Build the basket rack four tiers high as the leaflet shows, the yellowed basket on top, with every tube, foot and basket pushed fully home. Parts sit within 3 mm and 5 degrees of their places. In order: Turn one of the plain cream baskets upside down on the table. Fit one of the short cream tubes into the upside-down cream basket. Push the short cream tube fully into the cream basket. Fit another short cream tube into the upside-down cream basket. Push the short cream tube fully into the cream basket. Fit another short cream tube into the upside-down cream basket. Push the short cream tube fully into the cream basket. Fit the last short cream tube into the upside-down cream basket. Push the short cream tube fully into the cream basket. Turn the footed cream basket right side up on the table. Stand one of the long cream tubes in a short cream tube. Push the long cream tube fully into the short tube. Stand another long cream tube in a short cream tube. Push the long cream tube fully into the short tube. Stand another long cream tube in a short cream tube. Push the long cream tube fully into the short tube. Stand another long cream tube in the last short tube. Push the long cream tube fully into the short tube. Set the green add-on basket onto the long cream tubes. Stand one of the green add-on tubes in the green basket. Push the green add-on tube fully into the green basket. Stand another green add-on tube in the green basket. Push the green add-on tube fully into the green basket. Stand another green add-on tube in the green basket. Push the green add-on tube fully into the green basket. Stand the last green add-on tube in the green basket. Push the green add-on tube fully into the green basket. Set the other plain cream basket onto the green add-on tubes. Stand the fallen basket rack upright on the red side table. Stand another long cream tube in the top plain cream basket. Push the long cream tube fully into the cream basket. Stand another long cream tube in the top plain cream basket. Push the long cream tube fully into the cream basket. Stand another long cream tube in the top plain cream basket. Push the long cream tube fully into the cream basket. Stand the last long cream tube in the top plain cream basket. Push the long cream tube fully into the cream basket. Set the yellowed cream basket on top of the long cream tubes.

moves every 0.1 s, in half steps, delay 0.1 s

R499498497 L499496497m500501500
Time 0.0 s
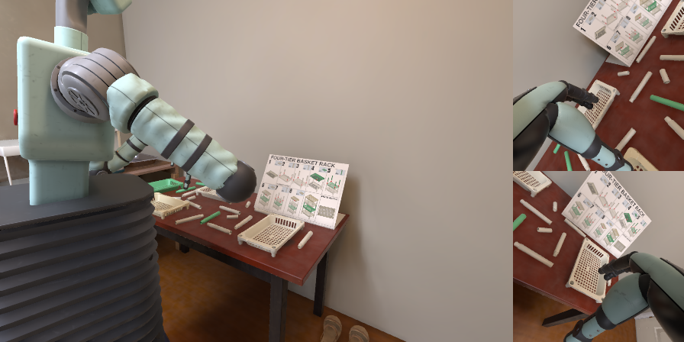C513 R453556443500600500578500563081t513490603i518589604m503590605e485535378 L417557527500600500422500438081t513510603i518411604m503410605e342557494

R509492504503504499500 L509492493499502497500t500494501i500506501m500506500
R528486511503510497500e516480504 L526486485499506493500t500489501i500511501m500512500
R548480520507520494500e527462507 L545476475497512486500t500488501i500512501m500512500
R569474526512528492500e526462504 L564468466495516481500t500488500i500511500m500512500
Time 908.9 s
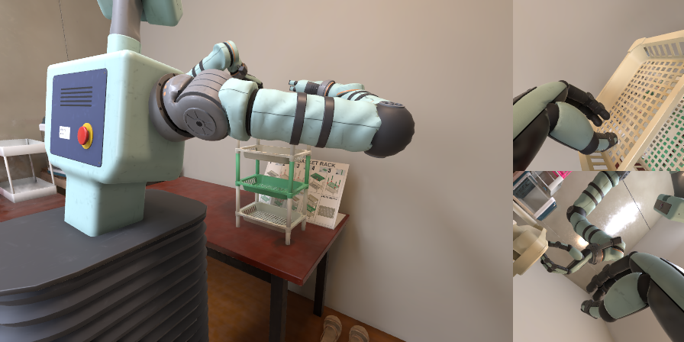C513 R531477465491483598405473487007t513528605i520549606m506546605e548504355 L498491495513598517424521439016t513477605i520449606m505447605e413485502

R505440515496524531500t500505500i500494500 L485494526484522517500t500495500i500506500m500505500
R507446516494522530500t499505500i500495500 L486506523486520514500t500495500i500506500m500505500
R508452516491520531500t499505500m500499500 L488518519488516512500t499495500i500506499m500505500
R509458515491520531500t500505499i499496499m500497499 L490532513492510508500t499495500i500504499m500505500
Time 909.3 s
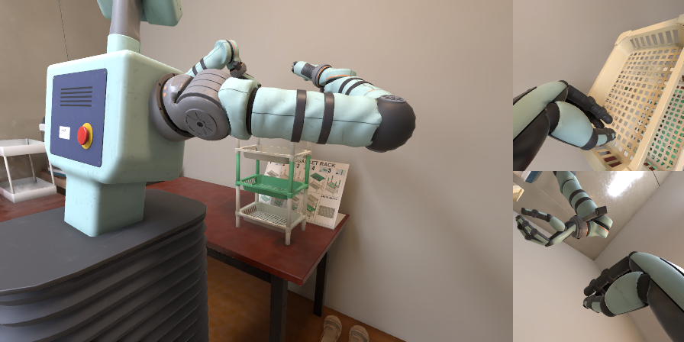C513 R533465469511488599413452504000t513533605i520543606m506542605e549502355 L495492500503600503413504451004t513471605i520455606m505453605e411486503

R509462515491518531500t501513495i498493497m499494497 L493542506497506503500t500495500m500504500
R507470514489516532500t501511496i499495498 L495538502t500494500
R507474514487516531500t501505498i499498499m499498499 L496526498t501495498i499502499m500502499
R507480514485516531500t500503499i499498499m500499499 L496510498500500500500t501486495i498506498m499507497
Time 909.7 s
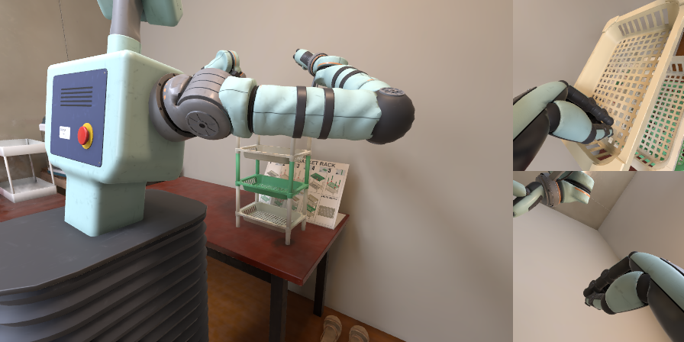C513 R537458473525502597428433520000t513536604i520541605m505541605e549499357 L494501501500600501411500454000t513466605i520458605m505457606e409492504

R505486513483514530500i499498499 Lt502484493i498508497m499508496
R504490512483512530500m500498499 L496498498t501494498i499504499m500504499
R501494513483512530500 Lt500498499i499501499m501501499
R498500514481510531500 Lm500501499
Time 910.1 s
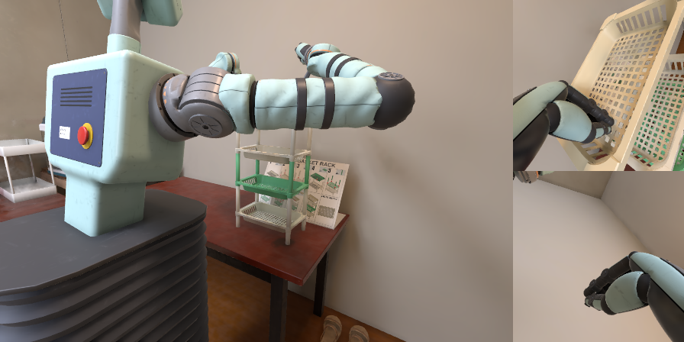C513 R539457476532521592449422535000t512535604i520542605m505542605e550493360 L494502501500600501411500454000t513463604i521459605m505459605e409493504

R498504514479510530500 Lt500498499m500501499
R495508511480510528500 Lt501496499
R494510510478508528500
R491514511476508527500
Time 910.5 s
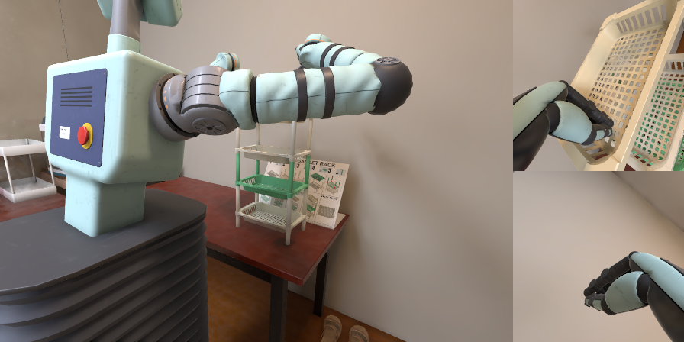C513 R539460479531545584473420553000t512535604i520542605m505542605e549485363 L494502501500600501411500454000t512466605i519460605m505459605e409493504

R489518511475508529500 Lt501496498i501499500
R485520509474506526500
R484522508473506523500
R482526506471506523500 Lt500496499
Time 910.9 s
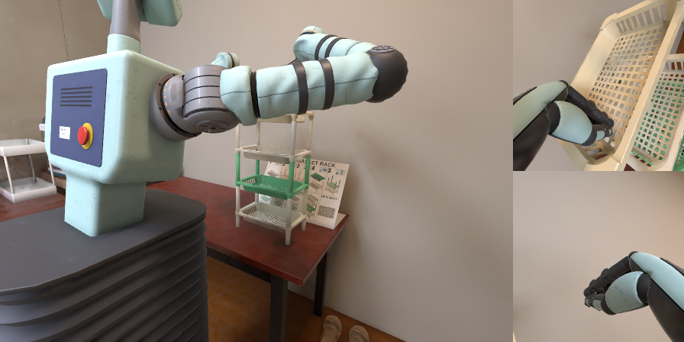C513 R537465481524564573489427567000t512535604i520542605m505542605e549481366 L494502501500600501411500454000t512466604i520461605m505459605e409493504

R481526505471504523500
R480526502469504522500
R478528502468504519500
R477530499467504517500
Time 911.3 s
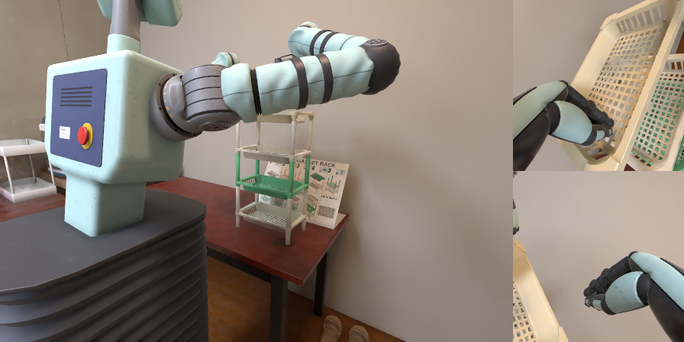C513 R532474482513584553505446584000t512535604i520542605m505542605e548476373 L494502501500600501411500454000t512466604i520461605m505459605e409493504

R477530497465502516500
R478528495466502514500
R479530493465502511500
R483530493464500509500
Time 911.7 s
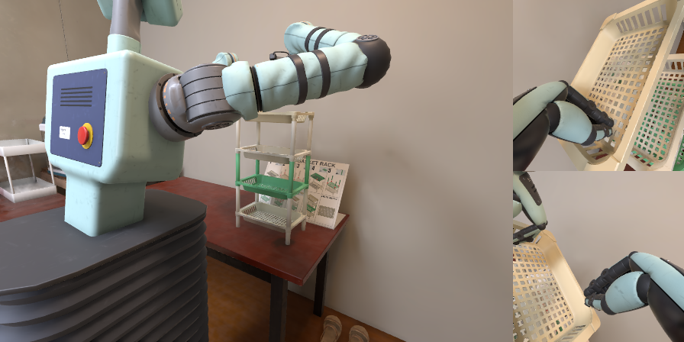C513 R528481480505595532510468594000t512535604i520542605m505542605e547474378 L494502501500600501411500454000t512466604i520461605m505459605e409493504

R487532495465498507500
R491536496468498504500
R493542497473498502500
R494550498482500501500
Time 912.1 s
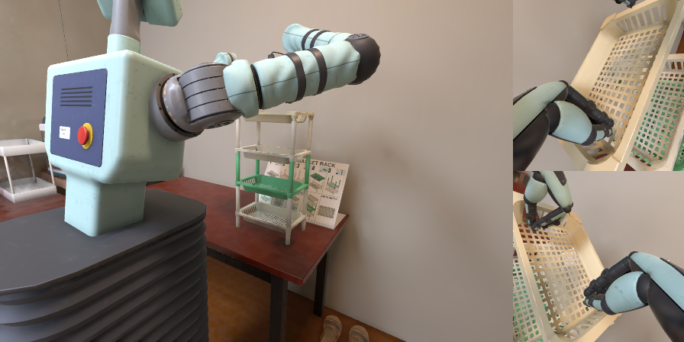C513 R526490479500600507510493599000t512535604i520542605m505542605e545471385 L494502501500600501411500454000t512466604i520461605m505459605e409493504

R497554497491500501500 Lt500497498
R499544497496500498500
R498526499498500499500 Li501498500
R496510498
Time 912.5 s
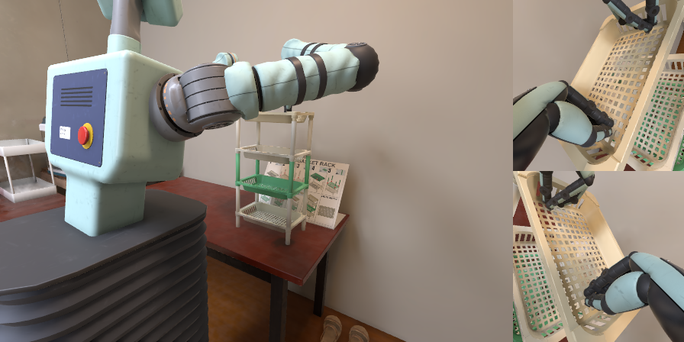C513 R526501478500600500510500599000t512535604i520542605m505542605e546475386 L494502501500600501411500454000t512466604i520461605m505459605e409493504

hold
Li500498500
Lt500496499
hold
hold
L498498499
hold
hold
L498496499
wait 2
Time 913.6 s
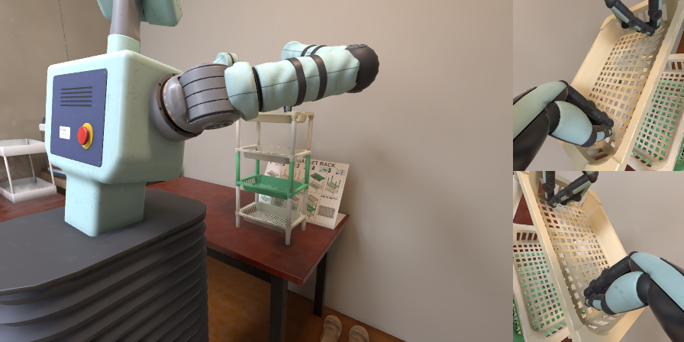C513 R526501478500600500510500600000t512535604i520542605m505542605e546475386 L494502501500600500411500454000t512466604i520460605m505459605e409493504

R497508501 L497506497
R497518501 L497516497
R497518501 L498516499
R499514502 L500514500
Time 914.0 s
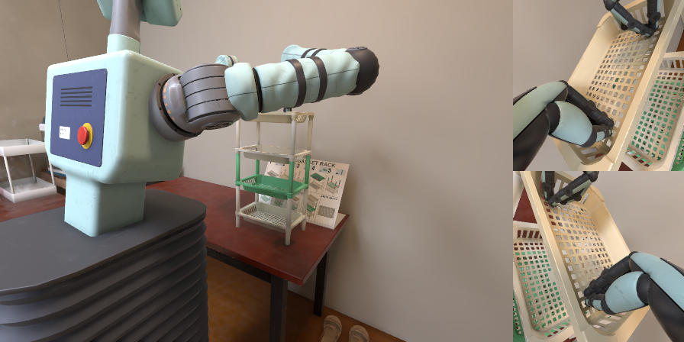C513 R526504478500600500510500600000t512535604i520542605m505542605e546477386 L494504501500600501411500454000t512466604i520460605m505459605e409494505

R501516503t501508497i499496499m500496498 L501516503
R503526503t503519492i497491496m499491495 L504522506499502502500t501492497i500501499m499503498
R506532507t504528485i496486493m498487492 L505530509t503482493i498506497m499508496
R507538509 L505534509t504473486i496511494m498513492
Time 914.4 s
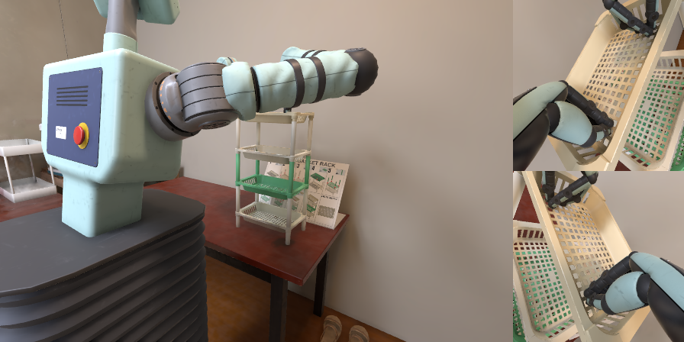C513 R526505478500600501510499599000t512538604i519541605m505541605e546478387 L494506501500600501411501455000t512464603i520461604m505459604e409496504

R509542510 L509538510m498512493
R509540510t504524486 L511536511t504475487
R509542510 L511538511t504475487
R511544511 L512540514
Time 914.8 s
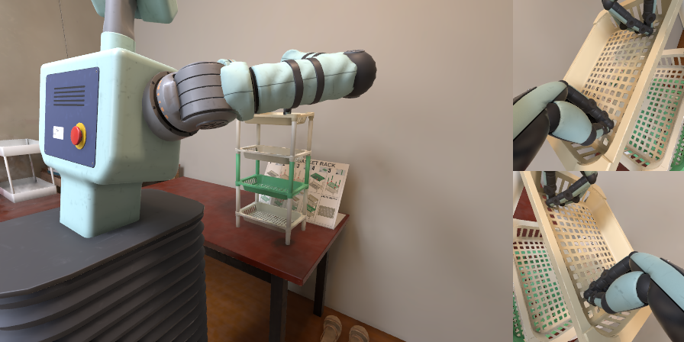C513 R526507479501600502510498599000t512539603i519539604m505540604e546479387 L494507501501600501411501455000t512462603i519463603m506461604e409497504

R515544515m498489493 L515540517
R516544519 L515540521
R509544521 L510540524
R501544518 L502540522
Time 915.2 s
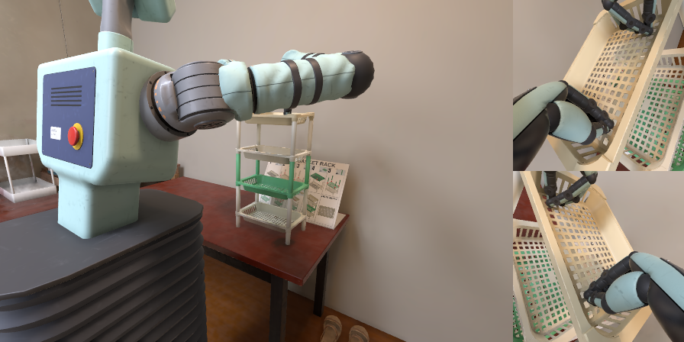C513 R526507480501600502510498599000t512539603i519538604m505540604e546480388 L494507502501600501411501455000t512462603i520463604m506460604e410498504

R498544510 L497540514
R497544503 L498540506
R504544500 L504540502
R511542500 L510538502e503524497
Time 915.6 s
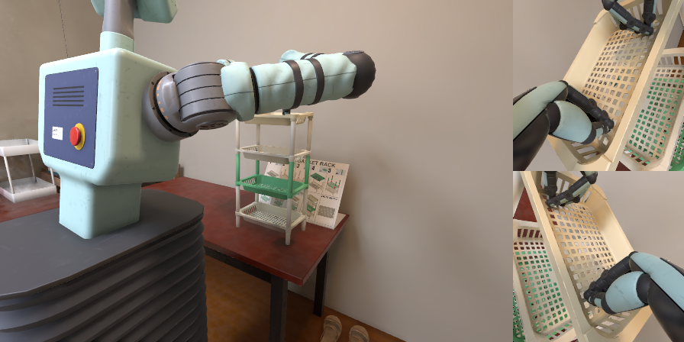C513 R525507479501600502510498599000t512539603i519538604m505540604e546479389 L493507501501600501411501455000t512461603i520462604m506460604e408498505

R513542505 L514538508
R515542511 L516538513
R514542512 L514538514
hold
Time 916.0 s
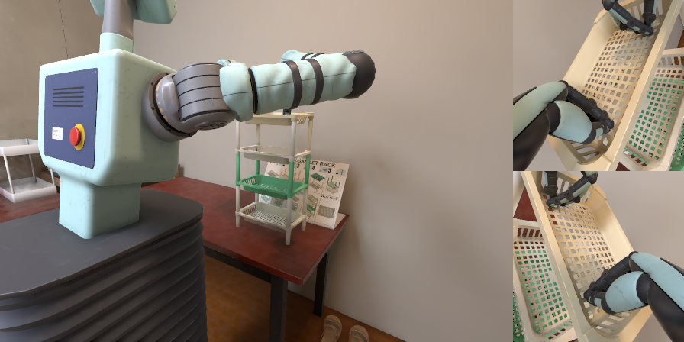C513 R525507479501600502510498599000t512539603i519538604m505540604e546480388 L494507501501600501411501455000t512461603i520463604m506460604e410499504

hold
R511530509 L511528511
R511518509 L511514511
R512502512 L512500514
R514488514 L513484516
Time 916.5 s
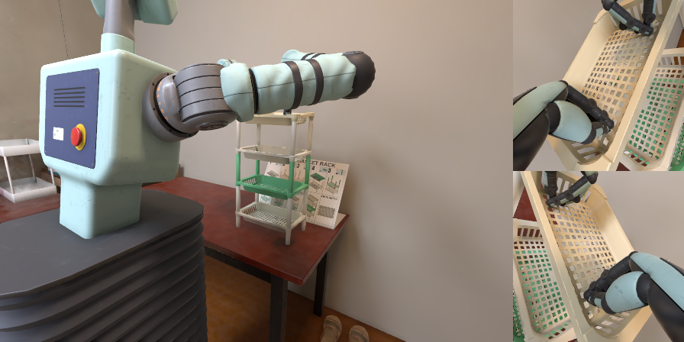C513 R526507479500600501510499600000t512540603i519538604m505540604e546479388 L494507502500600501411500455000t512461603i520463604m506460604e410498504

R525484530 L526480532
R535482547 L535480547m498512493
R535486551t504523487 L533488551
R528496546 L528498546
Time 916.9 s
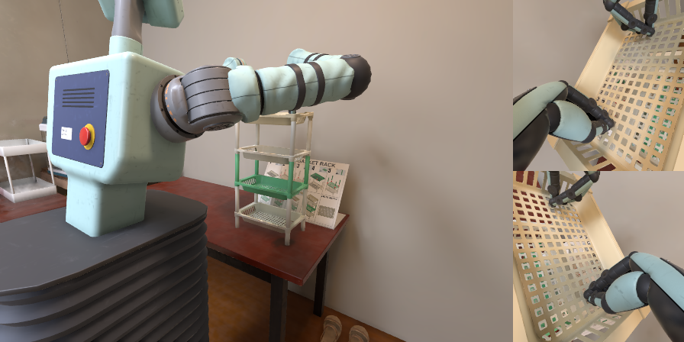C513 R532504487499600499510501600000t512540603i519539604m505540604e545479394 L501504510499600500411499455000t513460602i520461604m506460604e414494502

R516508528 L516508528
R507516509 L505514509
R503520503 L501520503
R503522503t503517491i498492496m499492495 L503522503t503484492i497507497m499508495
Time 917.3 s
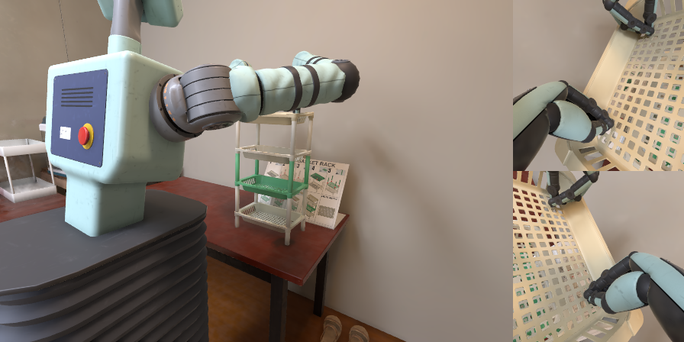C513 R537506494500600500510500600000t512540603i519539604m505540604e542480399 L505505517499600500411499455000t513459602i520461604m505460604e418493500

R502530505t501509496i500497499m499496498 L504526506t501492496i499503499m499504498
R505538509t501508496 L505534509t499500499i500499501m499500500
R510544513t503518490i497494497m500491495 L510540513t499502500i501497501m499499501
R514550514t504523487i496491495m500489493 L510546517t501491496i499501499m500503498
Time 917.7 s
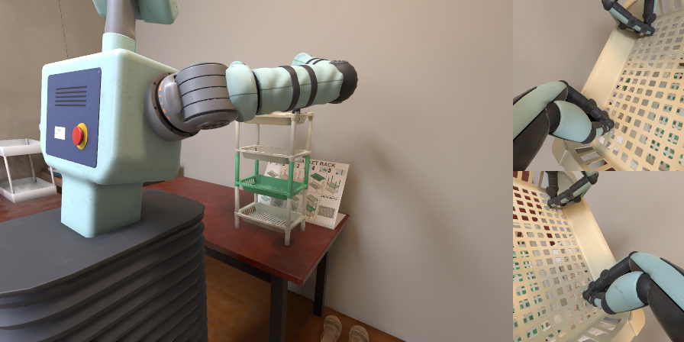C513 R536506494501600502510498600000t512540602i520537604m504540604e542482400 L505506516501600501411501455000t512461603i520463604m504461604e419495499

R514552514 L512548518497498503500t503481490i498506497m499508495
R514546514 L512542518t504476487i497509495m499511493
R517546516 L514542519i497508496
R518546520 L515544521t503477488i496508496
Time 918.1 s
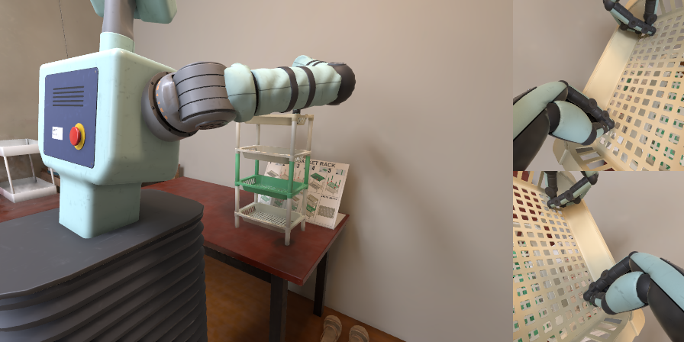C513 R537508494500600502510498599000t512541602i519537603m504540604e542483401 L506508517501600501411502455000t513461602i520463603m506460604e419495499

R512546522 L507542525i499510495
R503546519 L497542523
R498546510 L495542513i498509495
R497546503 L495542507
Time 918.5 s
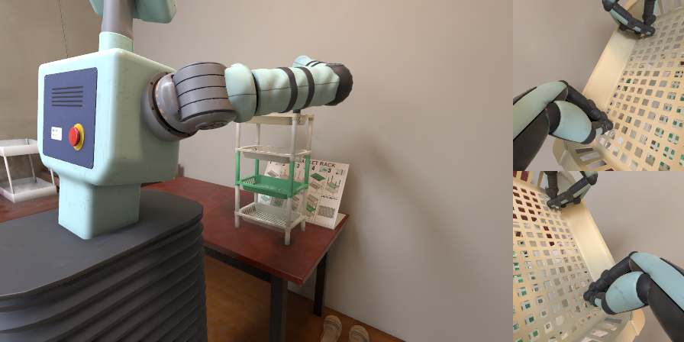C513 R537508496500600502510498599000t512541602i519536603m504540603e541483403 L506508518501600501411502455000t512460602i518463603m505460604e419495499

R503546499 L501542503
R512546498 L508542501
R520544499 L516542504
R526544504 L523542507
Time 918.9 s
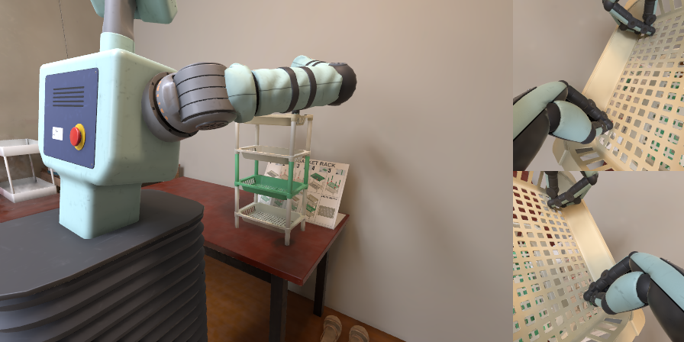C513 R536508494500600502510498599000t512541602i519537603m504540603e542483400 L505508516501600501411502454000t512460602i518463603m506460604e418496499

R530544512 L525542513
R529544519 L524542521
R523544523 L518542525
R514544523 L511542526
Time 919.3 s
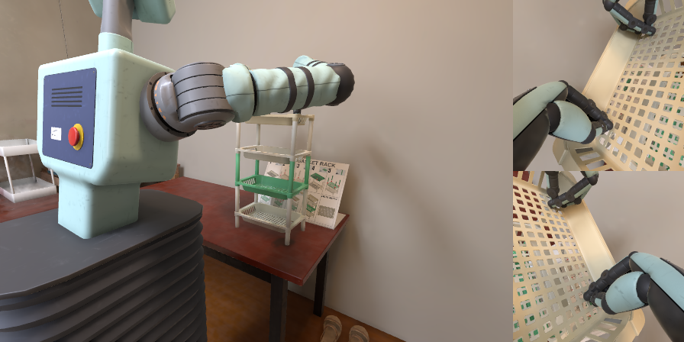C513 R537508495500600502510498600000t512541602i519537603m504540603e542484401 L506508517501600501411502455000t512460602i518463603m506460604e421495498

R505546519 L502542522
R497546514 L493542517
R493546506 L490542509
R496546500 L493542506
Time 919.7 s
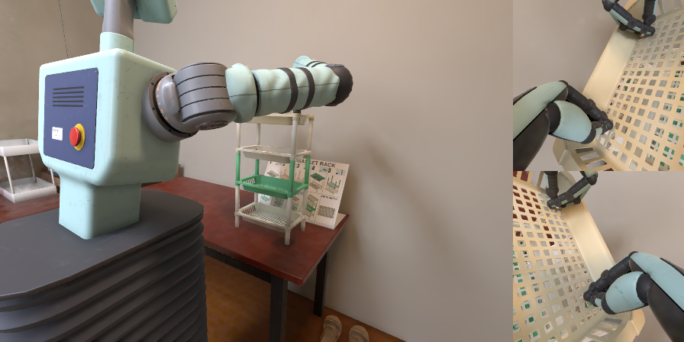C513 R537508496500600502510498599000t512541602i518536603m504540603e541483403 L506508518501600501411502455000t512460602i518463603m506460604e420495499

R504544500 L502542505
R514544503 L510540506
R518544509 L512540512
R519544512 L515540517
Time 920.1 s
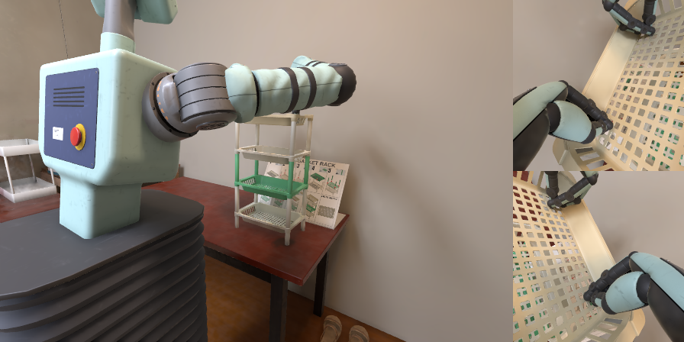C513 R536508494500600502510498599000t512541602i518536603m504540603e542483401 L505508516501600501411502455000t512460602i518463603m506460604e418496499

R516544513
hold
hold
R513534510 L510530513
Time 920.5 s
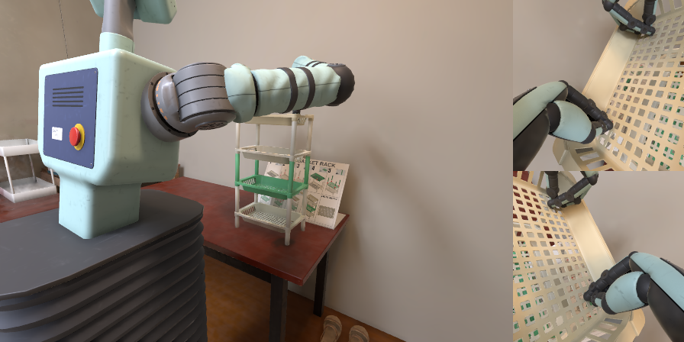C513 R537508495500600502510498599000t512541602i518536603m504540603e542484402 L506508517501600501411502455000t512460602i518463603m506460604e419496499

R513522510 L510520513
R512508507 L508506512
R504494500 L501492503
R489486480 L485484483
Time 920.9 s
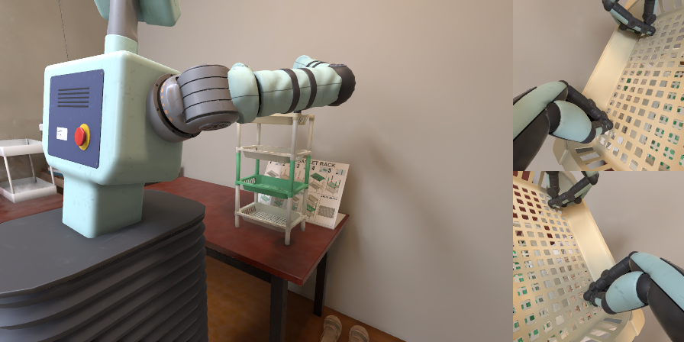C513 R538507496500600500510500600000t512541602i519537603m504540604e542483402 L507508518500600500411500454000t512459602i518462604m506460604e420494499

R470480457 L467476458m498512493
R452476437 L452476437
R447484430t504521488 L447484430
R454494440 L453496442
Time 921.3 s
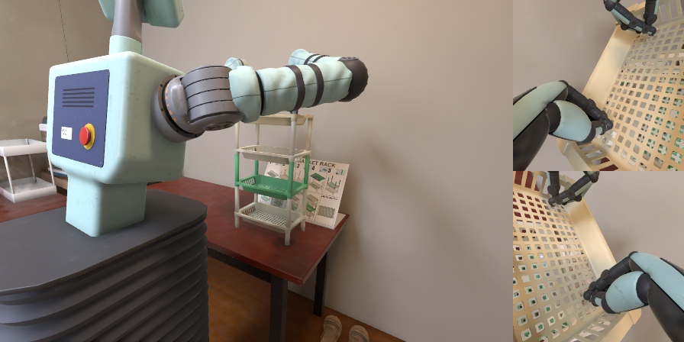C513 R532504486501600501510499599000t512542602i519538604m504540604e544479394 L500504509500600501411501454000t512459602i518462604m505460604e415494502

R466504456 L464506457
R483512478 L481512477
R493516495t504518490i497492496m500490494 L494516493t504481490i498509496m499510494
R499520502t502511494i499496498m500494497 L499518502t502489494i500504498m499506497
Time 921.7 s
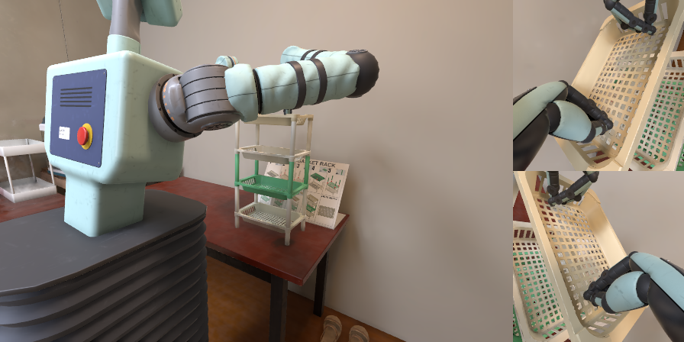C513 R526505478500600500510500599000t512542602i520537604m504540604e547478386 L494505501500600500411500454000t512459602i518462604m505460604e409496505

R503522503t500503498i500500501m500498499 L501522503t500497498i502501500m499502500
R501520503t499497500i500503501m500501501 L501522503t499503500i503497501m500499501
R501524503t499497500 L501522503t499503500
R507530505t499498500i502504501 L505528504
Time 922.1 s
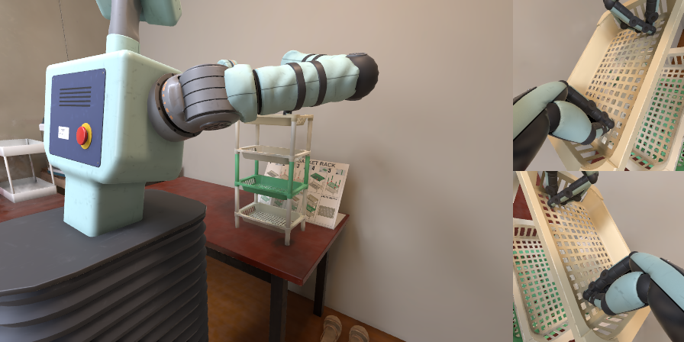C513 R526507479500600501510499600000t512539602i520537603m504540604e547480387 L494508502500600500411501454000t512461602i520462604m504460604e409497504

R510536508t501509496i500499500m500497498 L508532508t500492496i500501500m499503499
R510538508t502519491i498495498m499492496 L509536510t502482491i498506497m499508496
R511540509t503523488i497493497m499490494 L508538512t503477488i497508496m499510495
R514540512t503522488 L509538515t503478488i497506497m499509494
